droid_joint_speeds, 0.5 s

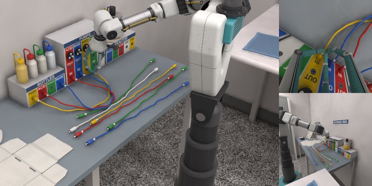R joints 63 47 -85 95 55 -69 -30, 649 -280 821, 26 -5 -96, 11 99 -2, 0, tips 0 -12 199, 4 1 200, -2 2 199. Torso joints 428. Base. Camera -275 1092 1795, 37 -75 -55, -89 -46 3

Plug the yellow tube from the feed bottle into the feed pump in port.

[-0.01, 0.02, 0.00, 0.05, -0.03, -0.01, 0.03, 1.00, 0.000, -0.040, 0.017, 0.048, 0.028, 0.029, -0.047, 0.026, 0.029, 0.000, 0.000, 0.000, 0.000]
